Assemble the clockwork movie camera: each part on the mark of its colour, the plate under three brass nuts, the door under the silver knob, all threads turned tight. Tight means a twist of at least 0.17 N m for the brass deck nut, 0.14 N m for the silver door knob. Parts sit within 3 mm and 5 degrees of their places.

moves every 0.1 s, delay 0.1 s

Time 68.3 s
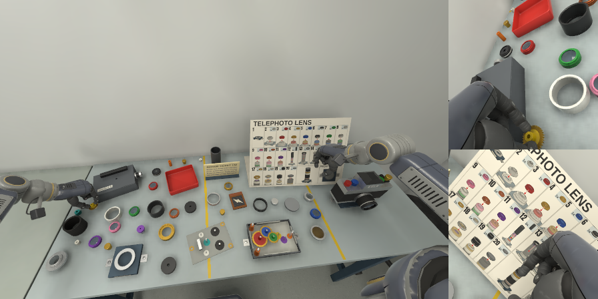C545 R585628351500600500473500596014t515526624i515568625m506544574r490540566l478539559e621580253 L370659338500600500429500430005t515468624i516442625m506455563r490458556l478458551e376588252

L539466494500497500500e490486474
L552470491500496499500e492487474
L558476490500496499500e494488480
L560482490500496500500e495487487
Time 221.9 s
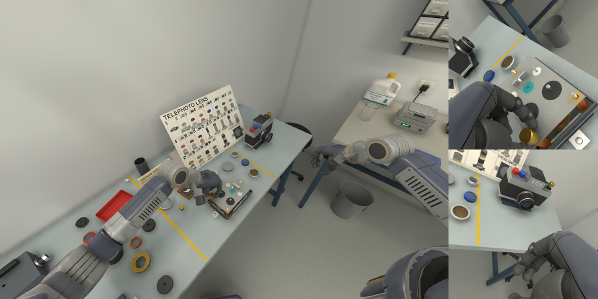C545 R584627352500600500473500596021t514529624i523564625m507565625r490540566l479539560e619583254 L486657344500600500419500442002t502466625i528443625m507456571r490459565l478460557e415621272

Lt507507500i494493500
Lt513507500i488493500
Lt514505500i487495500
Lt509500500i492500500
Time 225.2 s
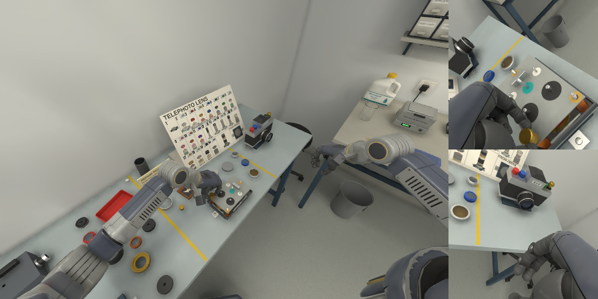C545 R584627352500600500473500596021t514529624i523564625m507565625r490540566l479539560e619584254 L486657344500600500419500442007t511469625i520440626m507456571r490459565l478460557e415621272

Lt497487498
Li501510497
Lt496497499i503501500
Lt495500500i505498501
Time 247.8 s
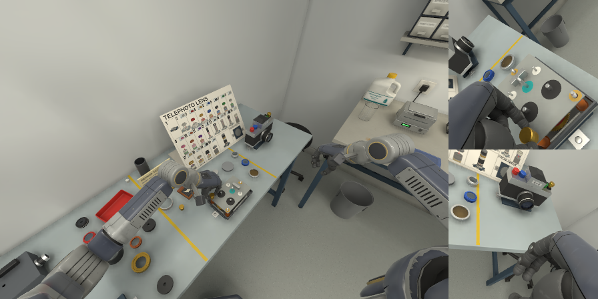C545 R584627352500600500473500596021t514529624i523564625m507565625r490540566l479539560e619583254 L486657344499600500418499442008t515469625i515438625m507455564r490458558l478459552e415621272

hold
Lt501495499i501505499m500500501r500501501l500501501
Lt500503500i500497500m500500503r500501502l500501502
Lt500505500i500495500r500501503l500501503
Lm500500503r500500503
Lt501502500i499497500m500500502l501500502
L499500499m500500502r500500502
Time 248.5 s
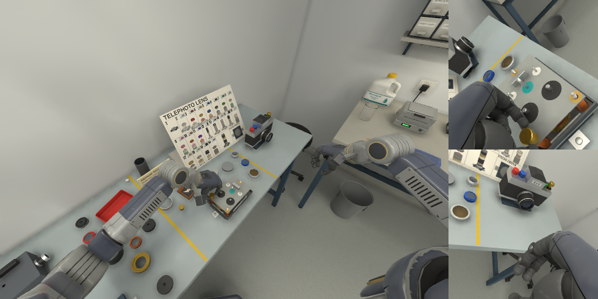C545 R584627352500600500473500596021t514529624i523564625m507565625r490540566l479539560e619583254 L486657344500600500418500442015t514474625i515433625m507455568r490459561l478460555e415621272

Lt502499500i500501500m500500502r500500502l501500501
Lt501496500i500504500l500500501
Lt501491499i501509499
Lt500488498i501512498m500500501r500500501l500500501
Lt498489498i502510498
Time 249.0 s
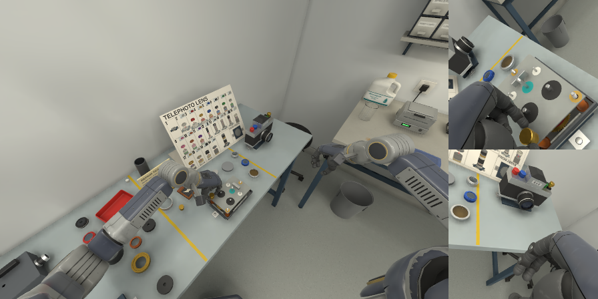C545 R584627352500600500473500596021t514529624i523564625m507565625r490540566l479539560e619583254 L486657344500600500418500442009t516470625i515438625m507456570r490459563l478460557e415621272

Lt497490498
Lt497490498i502508498m500500501
Lt496489498i503509498r500500501
Lt495489498i504509498
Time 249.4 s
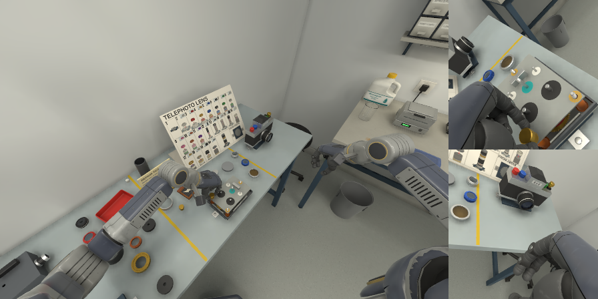C545 R584627352500600500473500596021t514529624i523564625m507565625r490540566l479539560e619584254 L486657344500600500419500442008t515470625i516439625m507456571r490459564l479460557e415621272

Lt495487497i505510497
Lt496487498i504510497l500500501
Lt497486498i503510497
Lt498486498i501510497
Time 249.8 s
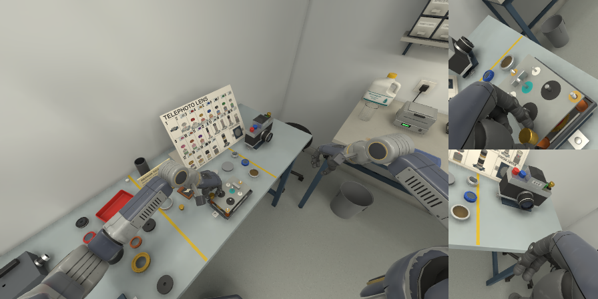C545 R584627352500600500473500596021t514529624i523564625m507565625r490540566l479539560e619584254 L486657344500600500419499442005t508468626i524442625m507456571r490459565l478460558e415621272

Lt495495499i503501500
Lt494498499i504498501
Lt494499499i504497500
Lt499502500i501495500
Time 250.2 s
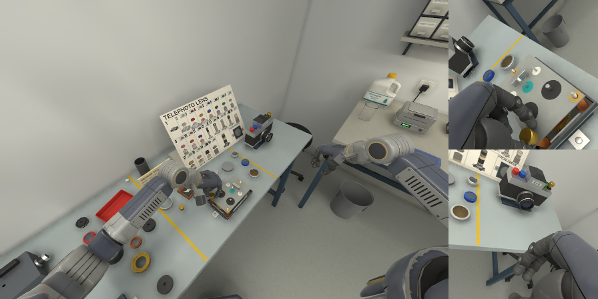C545 R584627352500600500473500596021t514529624i523564625m507565625r490540566l479539560e619583254 L486657344500600500419500442002t501466625i528442626m507456571r490459565l478460558e415621272

Lt506506500i495493500
Lt512508500i488492500
Lt514506500i487495500
Lt510501500i491500500
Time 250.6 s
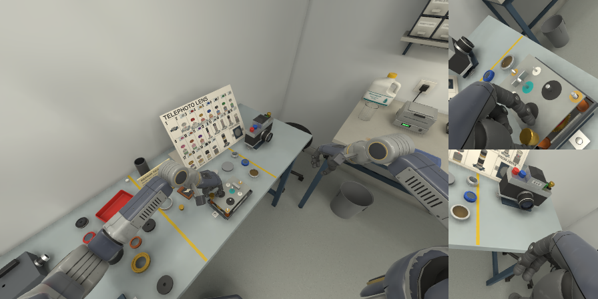C545 R584627352500600500473500596021t514529624i523564625m507565625r490540566l479539560e619583254 L486657344500600500418500442012t508471625i521434626m507456571r490459565l478460558e415621272

Lt505495499i497506499
Lt502490498i500511498
Lt501489498i501511498
Lt498490498
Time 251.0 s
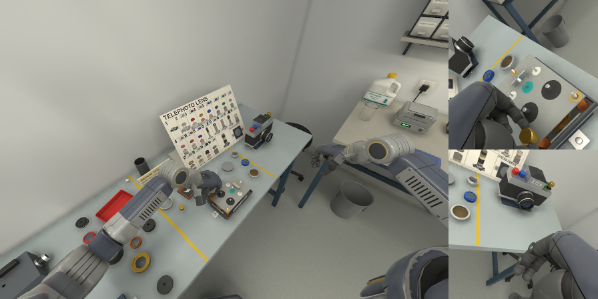C545 R584627352500600500473500596021t514529624i523564625m507565625r490540566l479539560e619583254 L486657344500600500418500442009t515471625i516438625m507456571r490459565l478460558e415621272

Li502508498
Lt497490498i503508498
Lt496489498i504509498
Lt495488498i505509498
Lt495487498i505510497
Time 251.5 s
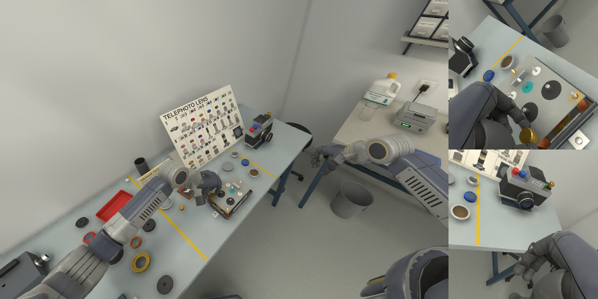C545 R584627352500600500473500596021t514529624i523564625m507565625r490540566l479539560e619584254 L486657344500600500419500442007t513470626i519439626m507456571r490459565l478460558e415621272

Lt495486498i503510497
Lt496486498i501510498
Lt497486498i500508498
Lt494496499i504499500
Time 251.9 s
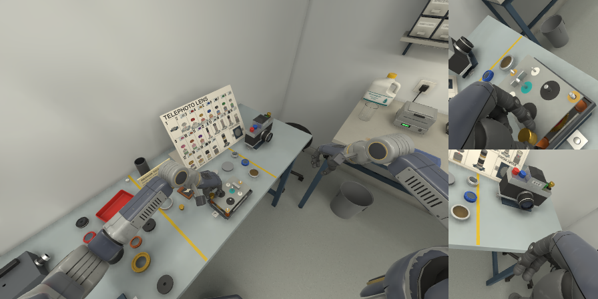C545 R584627352500600500473500596021t514529624i523564625m507565625r490540566l479539560e619584254 L486657344500600500419500442003t506467626i525443626m507456571r490459565l478460558e415621272

Lt493499499i505497500
Lt496500499i504495500
Lt503504500i498493500
Lt510507500i491492500
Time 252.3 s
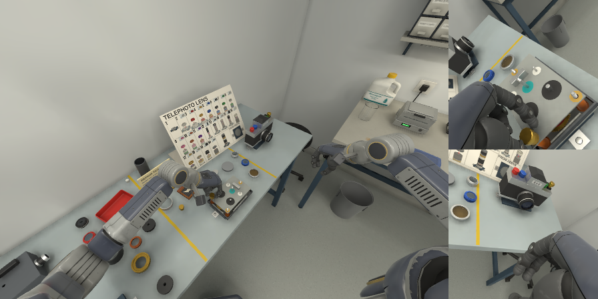C545 R584628352500600500473500596021t514529624i523564625m507565625r490540566l479539560e619584254 L486657344500600500419500442003t500466625i530440625m507455571r490459565l478460558e415621272

Lt514507500i486494500
Lt512503500i489498500
L499499499t507497499i495504499
Lt503492499i500509499
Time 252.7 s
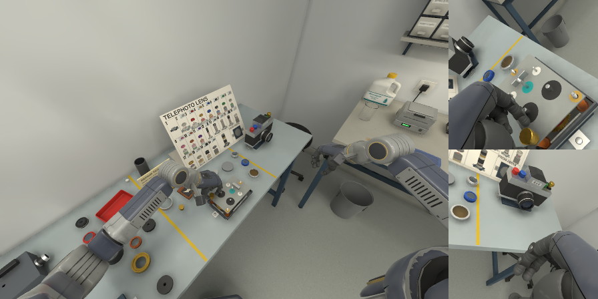C545 R584627352500600500473500596021t514529624i523564625m507565625r490540566l479539560e619583254 L486657344500600500418500442013t514472625i516434625m507456572r490459565l478460558e415621272

Lt501489498i501511498
Lt498490498i501509498
Lt498490498
Lt497490498i502508498
Lt497489498i504508498
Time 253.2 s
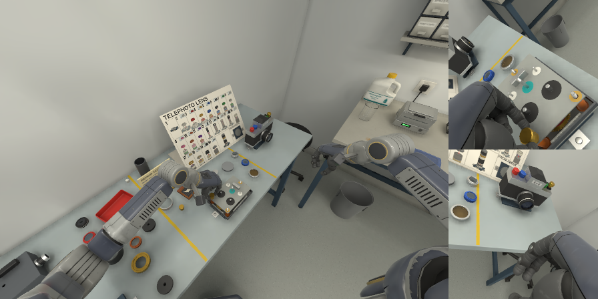C545 R584627352500600500473500596021t514529624i523564625m507565625r490540566l479539560e619583254 L486657344500600500418500442008t514470625i516439625m507456572r490459565l478460558e415621272

Lt496488498i505509498
Lt495487498i505510498
Lt495486498i504510498
Lt496486498i502510498
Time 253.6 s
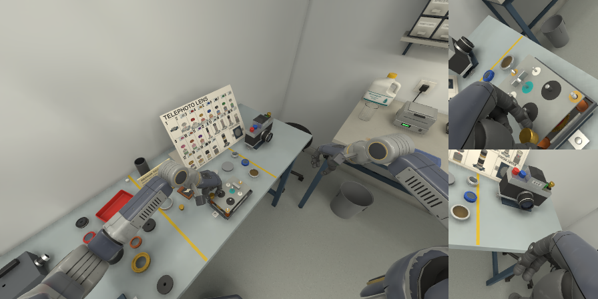C545 R584627352500600500473500596021t514529624i523564625m507565625r490540566l479539560e619584254 L486657344500600500419500442006t511469626i522441626m507456572r490459565l478460558e415621272

Lt497486497i501510497
Lt494495499i503500500
Lt493498499i504498500
Lt494499499i504496500
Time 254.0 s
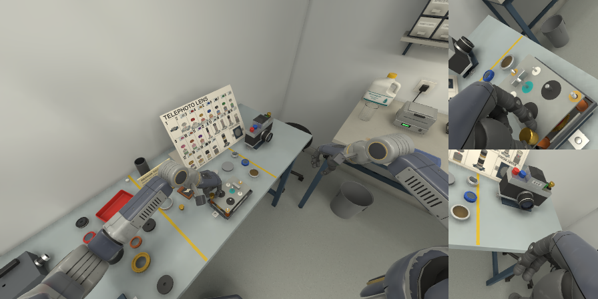C545 R584627352500600500473500596021t514529624i523564625m507565625r490540566l479539560e619584254 L486657344500600500419500442002t503466626i527443625m507456572r490459565l478460558e415621272

Lt500503500i500494500
L499498498t507507500i493493500
Lt513508500i487493500
Lt514506500i488495500
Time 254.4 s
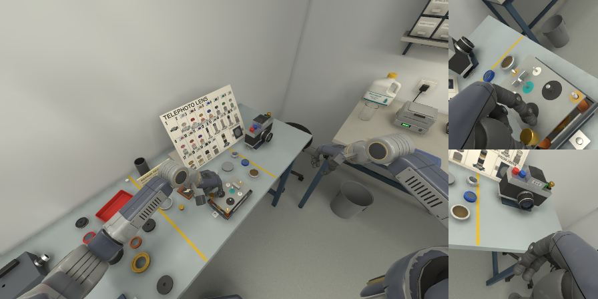C545 R584627352500600500473500596021t514529624i523564625m507565625r490540566l479539560e619583254 L486657344500600500418500442008t504469626i525436626m507456572r490459565l478460558e415621272

Lt510500499i493501499
Lt505494499i498507499
Lt501489498i500511498
Lt498489498i501510498
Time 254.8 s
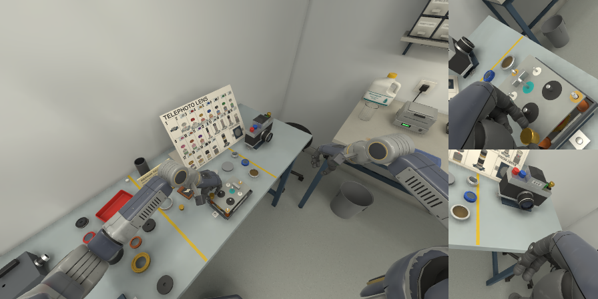C545 R584627352500600500473500596021t514529624i523564625m507565625r490540566l479539560e619583254 L486657344500600500419500442009t516471625i516437625m507456572r490459565l478460558e415621272

hold
Lt497490498i502508498
Lt497490498i503509498
Lt496489498i505509498
Lt495488498i505510498
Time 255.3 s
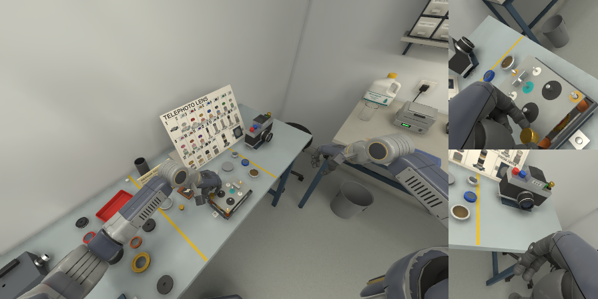C545 R584627352500600500473500596021t514529624i523564625m507565625r490540566l479539560e619584254 L486657344500600500419500442007t513469625i518439625m507456572r490459565l478460558e415621272

Lt495487498i504510498
Lt496486498i503510498
Li501510497
Lt494495499i503502500
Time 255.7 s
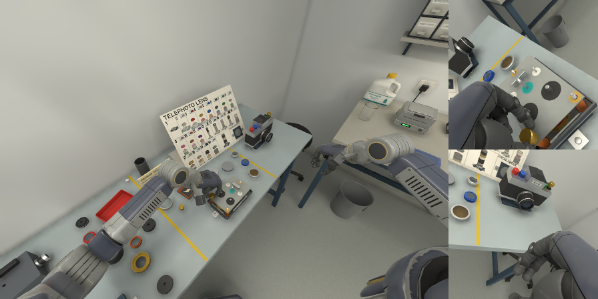C545 R584627352500600500473500596021t514529624i523564625m507565625r490540566l479539560e619584254 L486657344500600500419499442004t506467626i524442626m507456572r490459565l478460558e415621272

Lt495498499i504499500
Lt494499499i505498500
Lt498502500i502496500
Lt504506500i496493500
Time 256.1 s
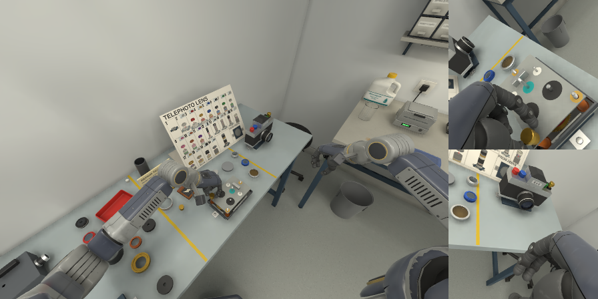C545 R584628352500600500473500596021t514529624i523564625m507565625r490540566l479539560e619583254 L486657344500600500419500442003t499466625i530441626m507456572r490459565l478460558e415621272

Lt511508500i489492500
Lt515506500i487494500
Lt511502500i490499500
Lt506496499i496505499
